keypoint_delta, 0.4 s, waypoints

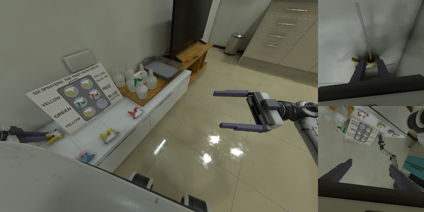R 230 301 259, -99 7 13, -11 16 -98, 128. L -670 596 289, 23 86 46, -81 -10 58, 32. Base. Camera 995, 0 74 67, 100 0 0

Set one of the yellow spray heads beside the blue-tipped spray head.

R500501500 L501475500523503482473497518 B500500500
